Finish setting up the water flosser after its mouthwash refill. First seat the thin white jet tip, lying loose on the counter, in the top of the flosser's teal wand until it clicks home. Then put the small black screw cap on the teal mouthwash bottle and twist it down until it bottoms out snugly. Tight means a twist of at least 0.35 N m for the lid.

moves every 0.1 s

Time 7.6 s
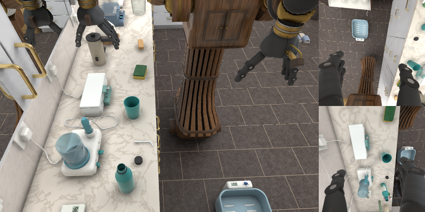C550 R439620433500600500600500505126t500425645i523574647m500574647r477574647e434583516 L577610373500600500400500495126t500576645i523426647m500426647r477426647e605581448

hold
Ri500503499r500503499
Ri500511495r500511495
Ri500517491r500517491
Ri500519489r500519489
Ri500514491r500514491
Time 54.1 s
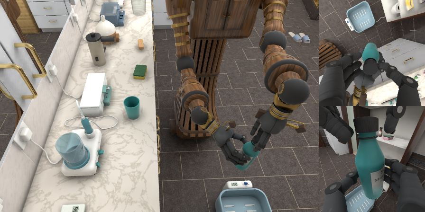C550 R583692352573523436437486423051t500464644i523531646m500533646r477532647e532680475 L587669353489599492455488412049t500535645i523468647m500468647r477468647e612626440

hold
Li500505500m500505500r500505500
R501499501 L502499501t500495500i500505500m500505500r500505500
Lt500495500i500505500m500505500r500505500
Li500505500m500505500r500505500
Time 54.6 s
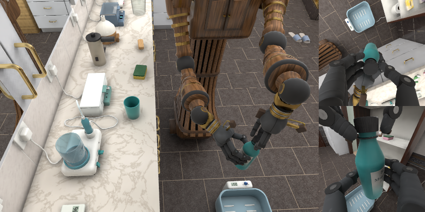C550 R583692352573523436437486423051t500464644i523531646m500533646r477532646e532680475 L587668353489599492455488412036t500528645i523475647m500474647r477475647e612626440

Lt500495500i500505500m500500499r500505500
L499499500t500495500i500505500m500499500r500505500
Li500505500r500505500
Lt500496500i500505500r500505500
Lt500496500i500505500r500505500
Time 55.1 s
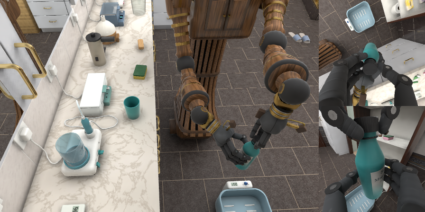C550 R583692352574523436437486423051t500464644i523531646m500533646r477532647e532680475 L587668353489599492455488412033t500523645i523481647m500473647r477481647e612626440

Lt500496500i500505500r500505500
Lt500496500i500505500r500505500
L500499502t500501500i500505500r500505500
Li500505500r500506500
Li500505500r500506500
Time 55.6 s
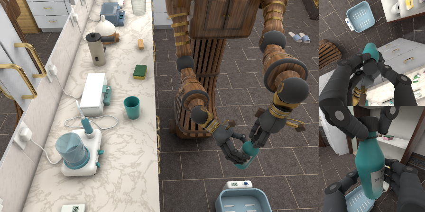C550 R583691353573523436437486423051t500464644i523531646m500533646r477532646e532680476 L586668354489599492455487412032t500522645i523489647m500472647r477487647e612626441

R501499499 Li500505500r500507500
Li500505500r500507499
Li500502500r500505499
Lt500488496i500505497m500507498r500508496
Lt500476489i500510494m500513496r500513493
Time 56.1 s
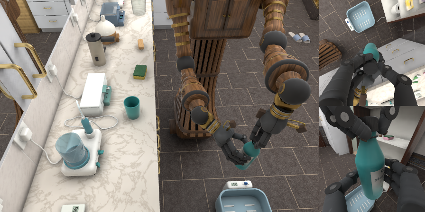C550 R583691352574523436438486423051t500464644i523531646m500533646r477532646e532680475 L587668353489599492455487412029t500521644i523495645m500474646r477492647e612626440

Rt500531491r500479494 Lt500468484i500514493m500518495r500518491
L499499501500503499500t500476489i500508497m500515496r500513494
L499499501499509499500t500480491i500501500m500517495r500511495
L499499501498517499500t500479490m500523493r500505498
R499499500500500500500 L499498501497525498500t500477488i500501500m500525492r500506498
